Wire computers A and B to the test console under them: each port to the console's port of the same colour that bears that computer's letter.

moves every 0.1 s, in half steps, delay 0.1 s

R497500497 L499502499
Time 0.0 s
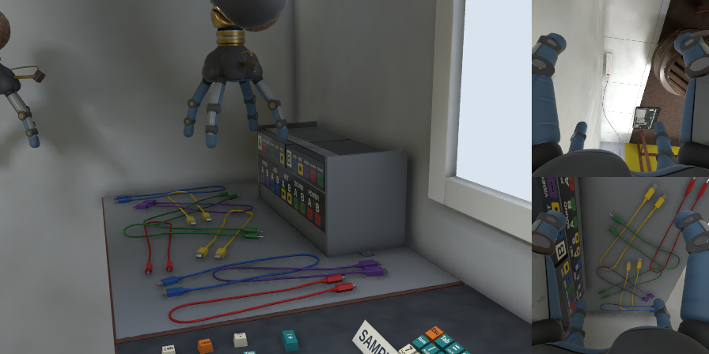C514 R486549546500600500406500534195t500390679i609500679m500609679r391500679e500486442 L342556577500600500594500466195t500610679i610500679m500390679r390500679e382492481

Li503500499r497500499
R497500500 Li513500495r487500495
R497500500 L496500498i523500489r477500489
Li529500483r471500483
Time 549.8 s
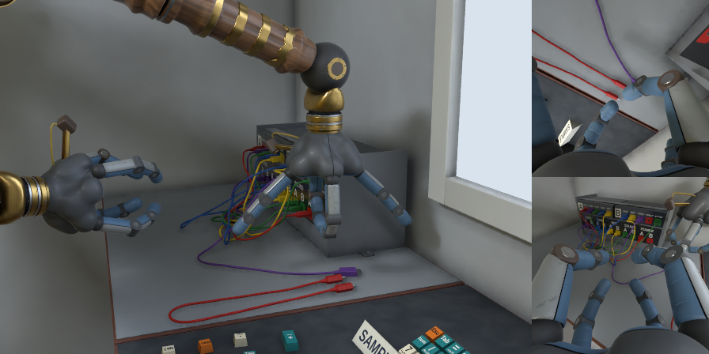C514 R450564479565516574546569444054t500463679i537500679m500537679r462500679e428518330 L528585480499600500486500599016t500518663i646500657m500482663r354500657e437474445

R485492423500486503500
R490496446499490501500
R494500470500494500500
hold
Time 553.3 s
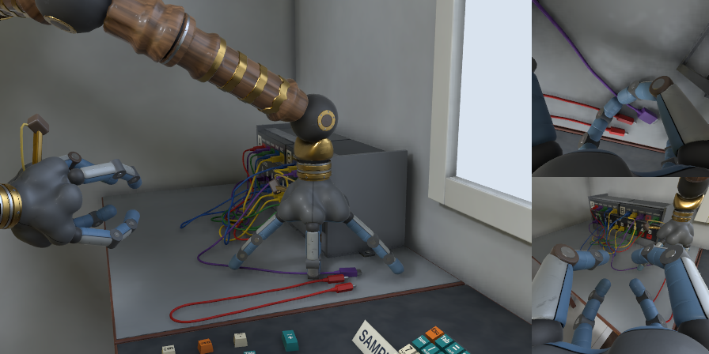C514 R446562461556517581551570450054t500463679i537500679m500537679r462500679e416499312 L525606485500600500511500599000t500508664i644500659m500491664r355500658e439485447

L477484500i492500506r508500506e504482502
L463488502i492500506r508500506e499478496
L446490502i492500505r508500505e485476484
L435490501i492500505r508500505e481474480
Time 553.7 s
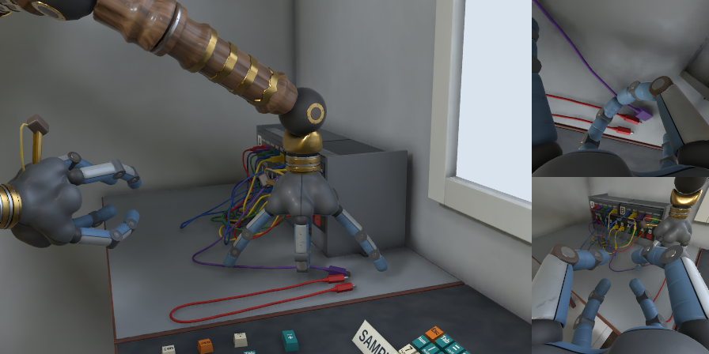C514 R446562461556517581551570450054t500463679i537500679m500537679r462500679e416500312 L519603485500600499511501599000t500507664i635500666m500491664r365500666e437481444

L429500501501502501500i492500505r508500505e481482483
L431506497501504501500i493500504r507500504e481486483
L445508495i493500504r507500504e486490488
L460508496501502501500i494500503r506500503
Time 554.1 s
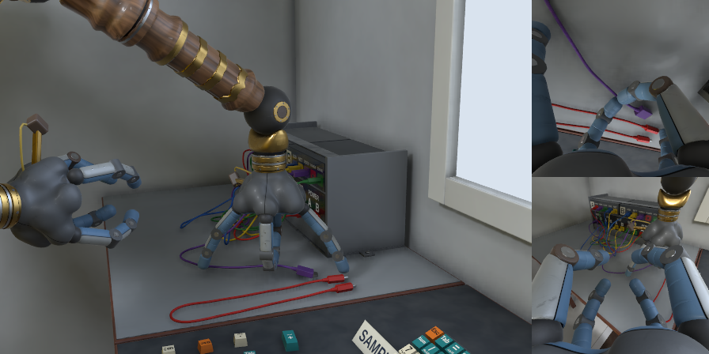C514 R446562461556517581551570450054t500463679i537500679m500537679r462500679e416500312 L504602485500600500513500599000t500507664i625500672m500491664r375500672e429476437

L480508497t500497495i503500499m500508492r497500499
L493508498t500508498i513500493m500495497r484500491
L499508499500500500500t500515499i521500486m500486499r483500489
Lt500515501i518500487m500484501r484500488
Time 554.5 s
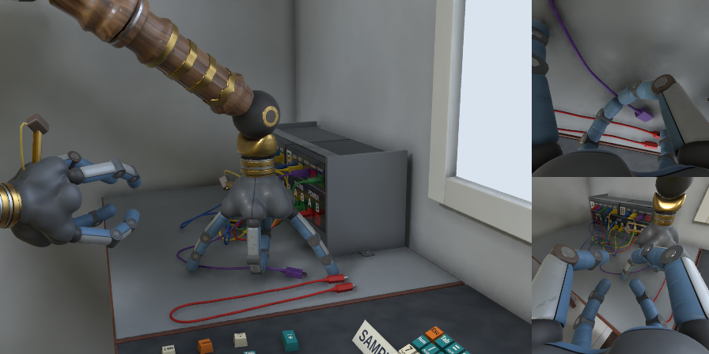C514 R446562461556517581551570450054t500463679i537500679m500537679r462500679e416500312 L500604485500600500514500599002t500512661i631500669m500490661r367500668e427476435

L500488497m500489502r490500491
L497472497i505500496
L497454497
L499444499e508464509
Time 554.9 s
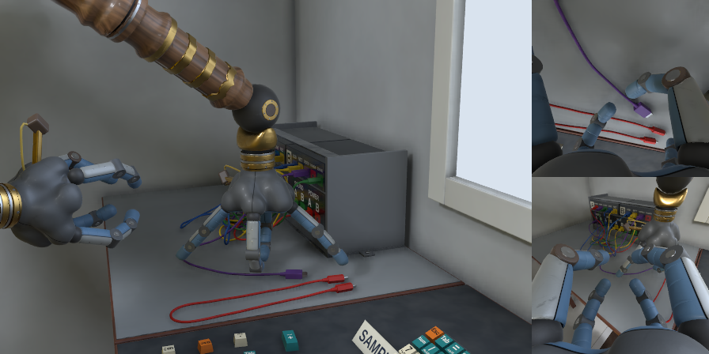C514 R446562461556517581551570450054t500463679i537500679m500537679r462500679e416500312 L501600485500600500514500599028t500524663i646500658m500476663r355500658e426474435

L499438499t500499500r499500500e505454509
L499440499
L499452499
L500462497
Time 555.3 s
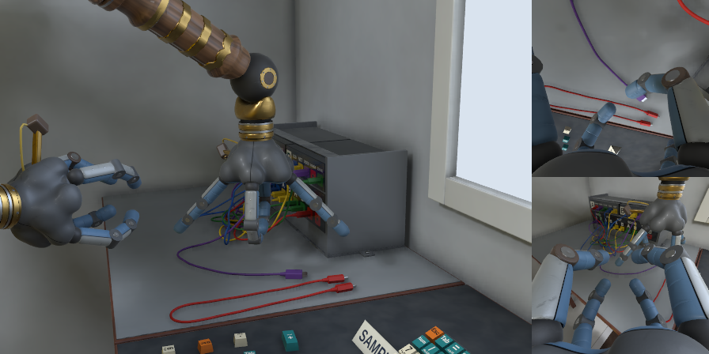C514 R446562461556517581551570450054t500463679i537500679m500537679r462500679e416500312 L500588485500600500514500599028t500524663i646500657m500476663r353500657e424465434

L497480497
L499494499
hold
hold
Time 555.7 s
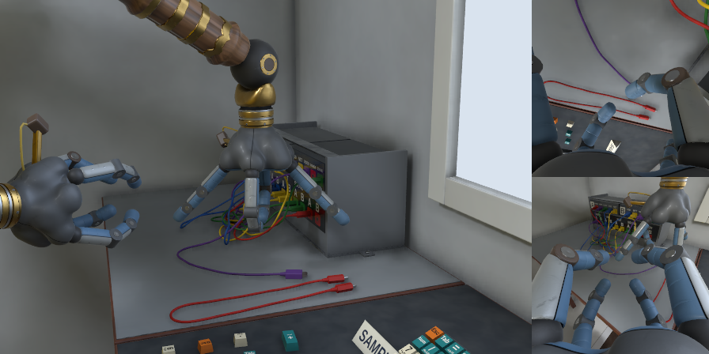C514 R446562461556517581551570450054t500463679i537500679m500537679r462500679e416499312 L501583485500600500514500599028t500523663i646500657m500476663r354500657e423462433

L499488499
L497470497
L497448497e507464513
L504436496e505456514
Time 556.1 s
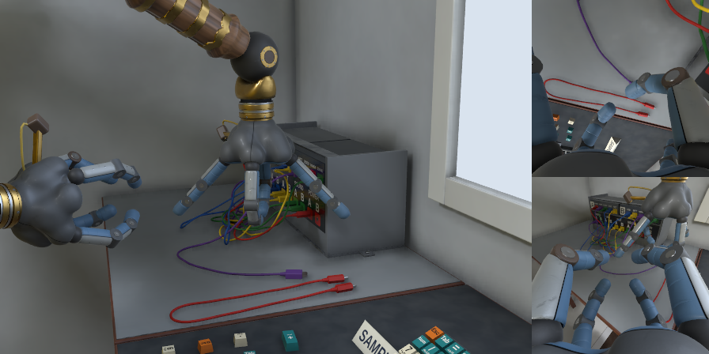C514 R446562461556517581551570450054t500463679i537500679m500537679r462500679e416499312 L501579485500600500514500599028t500523663i646500657m500476663r354500657e422461433

L533442488e521476522
L563464476e539504529
L580502473e554530537
L577538473e560550539
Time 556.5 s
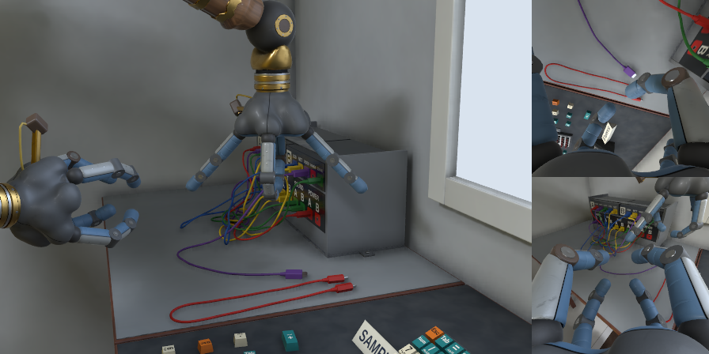C514 R446562461556517581551570450054t500463679i537500679m500537679r462500679e416499312 L510568482500600500513500599028t500523663i646500657m500476663r354500657e423455435

L550562483e552556534
L519568490e538548525
L500556494e525534518
R496502496 L497540497
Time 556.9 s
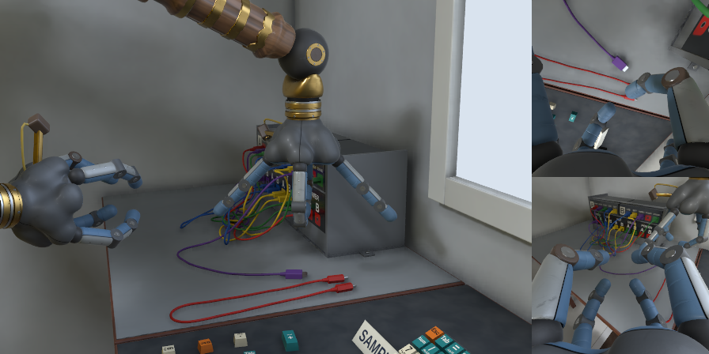C514 R446562461556517581551570450054t500463679i537500679m500537679r462500679e416499312 L519581479499600500514500599028t500523663i646500657m500476663r354500657e431466440

L497520500
hold
hold
hold
R489502483e501504501 L494518500500498500500
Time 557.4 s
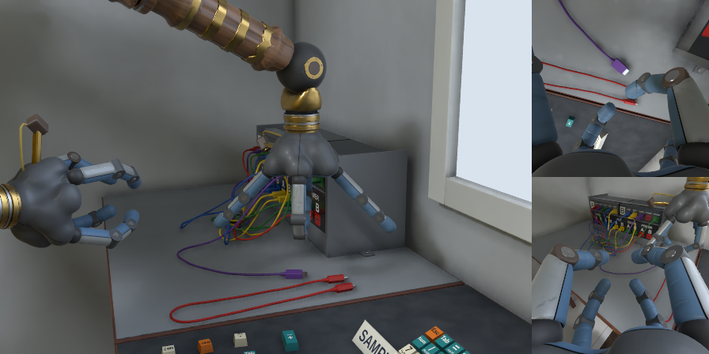C514 R446562461556517581551570450054t500463679i537500679m500537679r462500679e416499312 L519585479500600500514500599028t500523663i646500657m500476663r354500657e432469440

R478502468e458518476 L493534504500496500500
R473502460e415536457 L491542505500496500500
R471502458e389548454 L491540505500496500500
R473502457e378548459 L493542507501496499500
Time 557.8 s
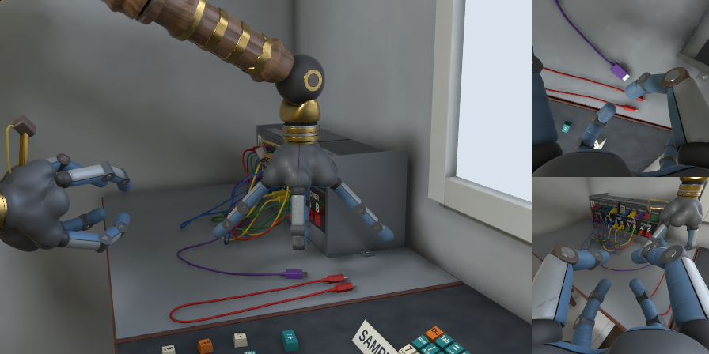C514 R442562456556517581551570449054t500463679i537500679m500537679r462500679e403503305 L519590480500600500511500599028t500523663i646500657m500476663r354500657e432473440

R475502460e376546469 L494544508501496499500
R475502463e380544482 L494546508500496500500
R479502470e417530494 L493542507
Re484510501 L496530501499498499500
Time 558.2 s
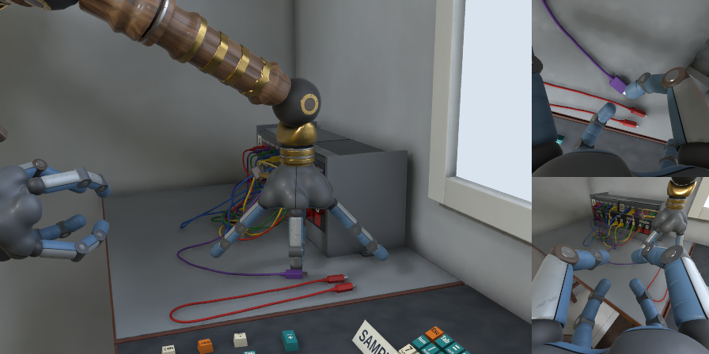C514 R437562449557517581551569449054t500463679i537500679m500537679r462500679e369513296 L517600482500600500508500600028t500523663i646500657m500476663r354500657e434479442

R499502493e530498502 L499524499
Re541496502 L499522499
L499516499t500495500m500505500
R496502493500500500500 L497508497
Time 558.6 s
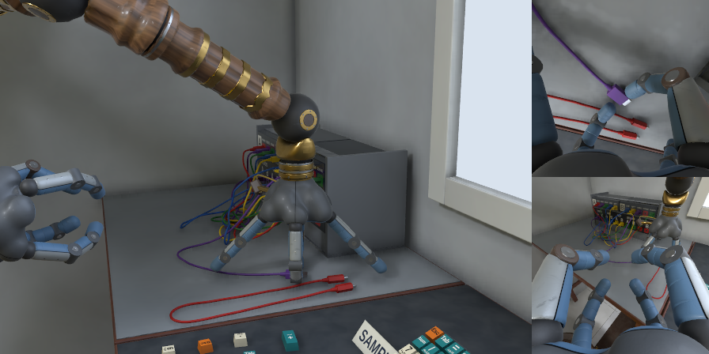C514 R436562447556517581551570450054t500463679i537500679m500537679r462500679e360516296 L517606483500600500507500600028t500523663i646500657m500476663r354500657e435482443

L497504497t500495500m500505500
L497506497t500495500m500505500
R499502496 L499508499t500498500m500502500
Lt500496496i498500502m500508494r502500502
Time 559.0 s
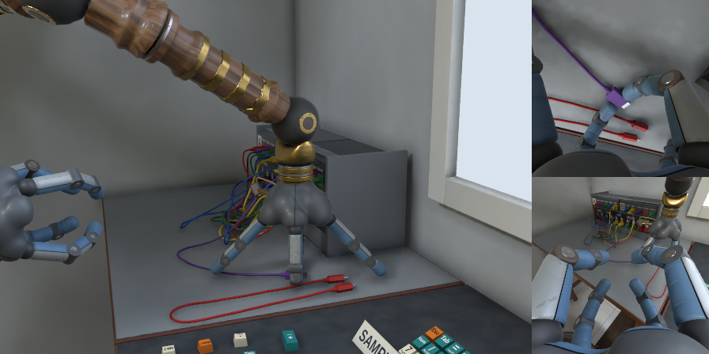C514 R436562447556518581551569449054t500463679i537500679m500537679r462500679e361515296 L517607483500600500507500600017t500518663i646500657m500481663r354500657e435483443

Lt500490492i495500505m500517487r505500505
Lt500486488i491500508m500523481r509500508
L497498497t500486490i491500507m500522483r509500507
L497486497i492500506r508500506
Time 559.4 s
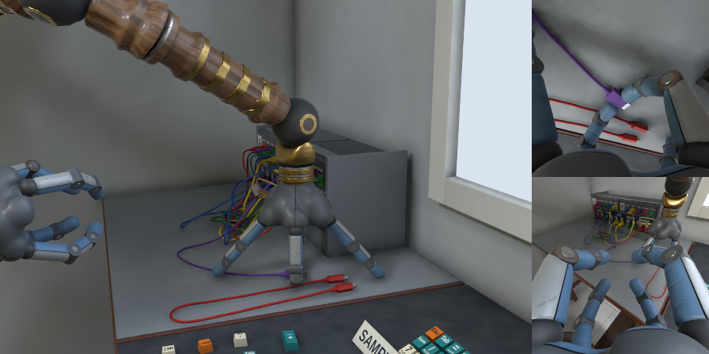C514 R436562447556518581551570449054t500463679i537500679m500537679r462500679e361515296 L517607483500600500507500600014t500516661i642500661m500482661r358500661e435483443

L499478499i492500506r508500506
L499474499i492500506r508500505
L497466497i492500505r508500505e511476509
L500454497r508500505e506470506
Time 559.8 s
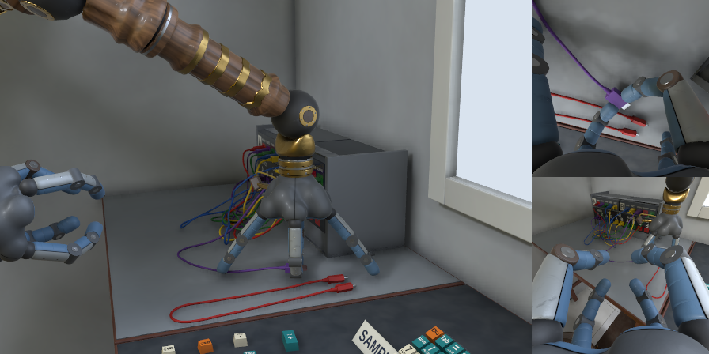C514 R436562447556518581551570449054t500463679i537500679m500537679r462500679e361515296 L517603483500600499507501600014t500516661i633500668m500482661r368500668e434481442

L499440499i496500502r508500505e506462506
L499424499i495500503r507500504e501450504
L499414499i494500503e498444504
L499410499e500450506
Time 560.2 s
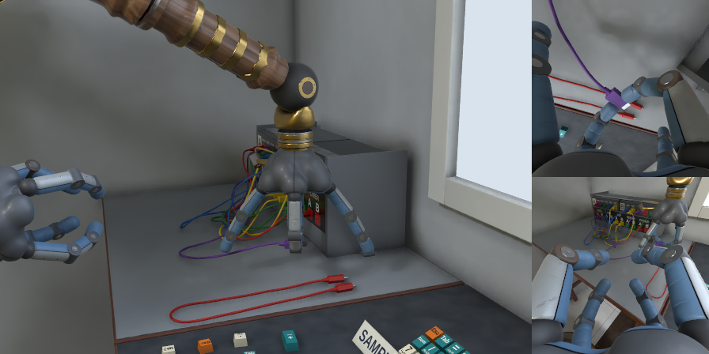C514 R436562447556518581551570449054t500463679i537500679m500537679r462500679e361515296 L517590483500600499507501600014t500516661i625500673m500482661r378500674e432472440

L492412494501500501500i497500502r502500501e494448503
L479416492i496500502r502500501e484442498
L452430482
L421454473i499500500
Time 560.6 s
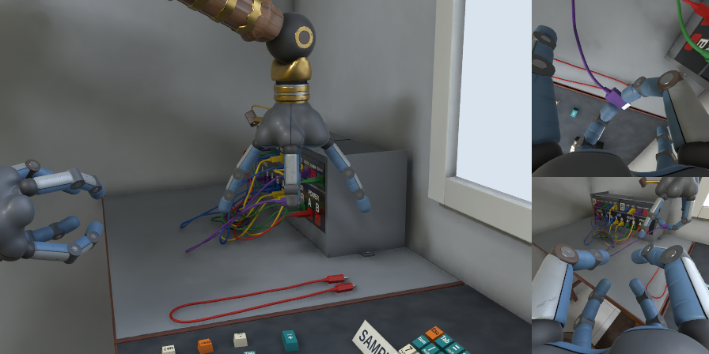C514 R436562447556518581551570449054t500463679i537500679m500537679r462500679e361515296 L515571482500600500507500600014t500516661i620500676m500482661r380500676e427459438

L399472464i499500500r501500500e436456465
L392478462e429454466
L392482465501498501500i498500501r502500500e427466467
L393484469501494501500r503500501e417502457
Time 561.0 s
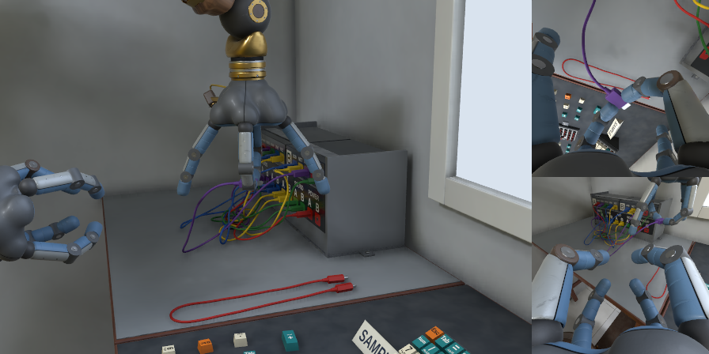C514 R436562447556518581551570449054t500463679i537500679m500537679r462500679e361515296 L495562476501600500507500600014t500516661i617500677m500482661r382500676e410448429

L410488490500478503500e433544456
L440492524500454503500
L465496550501438501500
L477496560500432503500
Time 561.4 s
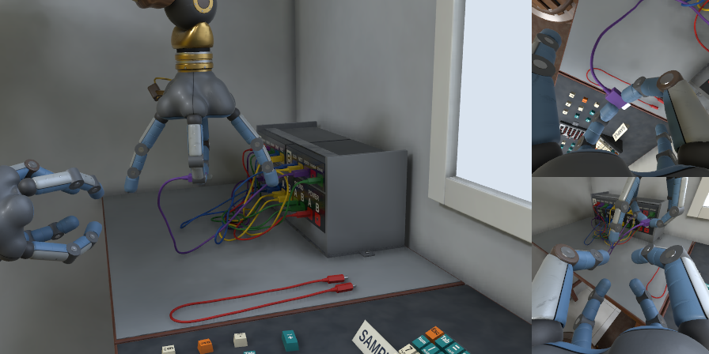C514 R435562447556518581551570449054t500463679i537500679m500537679r462500679e361515296 L477559475501600500489500599014t500516661i616500677m500482661r384500677e394452420

L480496563500432503500e543502516
L477496560501432501500e543496519
R501502501 L483500558501436501500e548500521
R512502516 L497506555500440500500e560510525
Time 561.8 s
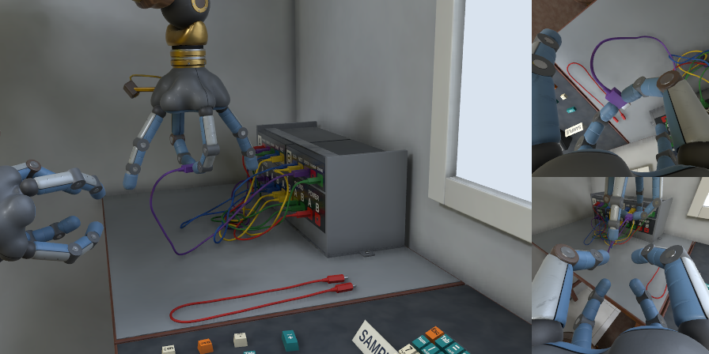C514 R436562447556518581551570449054t500463679i537500679m500537679r462500679e361515296 L473558487500600500446500584014t500516661i616500677m500482661r385500677e398452421

R526502533 L523518544501454501500e570520530
R537502550 L552534525501478501500
R537502553 L561538511
R529502542 L548528504
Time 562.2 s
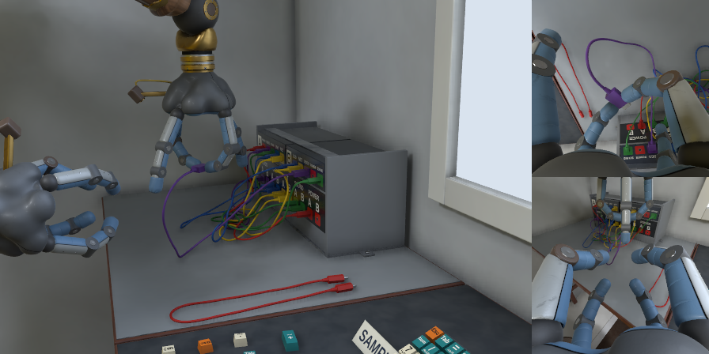C514 R441562455556518581551570450054t500463679i537500679m500537679r462500679e379517300 L477562498499600500418500557014t500516661i616500677m500482661r385500677e408457425

R514500523 L527514499
R501500507 L506504497
L497500497
hold
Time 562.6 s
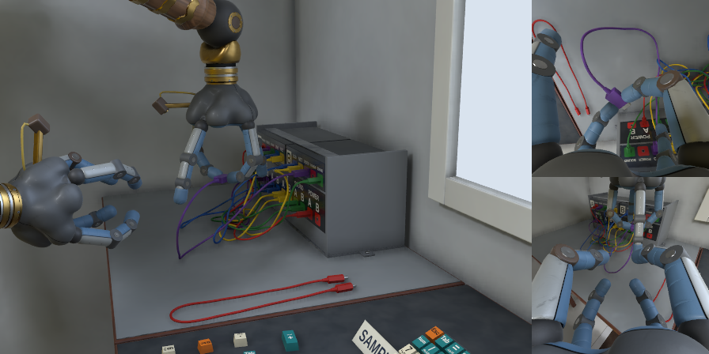C514 R446562462556518581551570449054t500463679i537500679m500537679r462500679e391518304 L485566499499600500418499557014t500516661i616500677m500482661r385500677e414461427

L500502497
hold
hold
L499502499
